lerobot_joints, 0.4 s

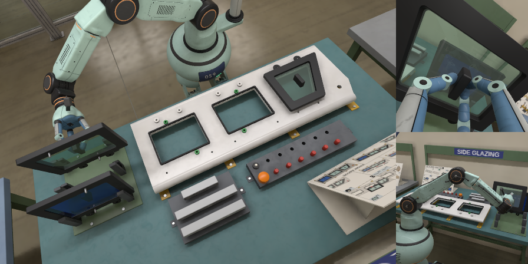R joints 79 48 77 99 80 -35, 342 -605 227, 99 -3 -15, -3 -100 0, 9, tips 0 -17 145, 4 9 141, -6 8 142. Torso joints 232. Base. Camera 809 -328 866, -46 11 -88, 43 90 -11
{"j1.pos": 78.6, "j2.pos": 48.0, "j3.pos": 76.8, "j4.pos": 98.6, "j5.pos": 80.1, "j6.pos": -35.3, "grip.pos": 6, "thumb_x.pos": 0.0, "thumb_y.pos": -17.0, "thumb_z.pos": 145.1, "index_x.pos": 4.3, "index_y.pos": 8.7, "index_z.pos": 141.4, "middle_x.pos": -5.6, "middle_y.pos": 8.5, "middle_z.pos": 142.0, "t1.pos": 232.3, "forward.pos": 0.0, "left.pos": 0.0, "turn_left.pos": 0.0}

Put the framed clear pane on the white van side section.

{"j1.pos": 76.0, "j2.pos": 29.7, "j3.pos": 96.1, "j4.pos": 85.4, "j5.pos": 68.6, "j6.pos": -32.5, "grip.pos": 20, "thumb_x.pos": 0.0, "thumb_y.pos": 15.9, "thumb_z.pos": 123.1, "index_x.pos": -21.9, "index_y.pos": -12.6, "index_z.pos": 113.6, "middle_x.pos": 22.5, "middle_y.pos": -12.7, "middle_z.pos": 113.0, "t1.pos": 232.3, "forward.pos": 0.0, "left.pos": 0.0, "turn_left.pos": 0.0}
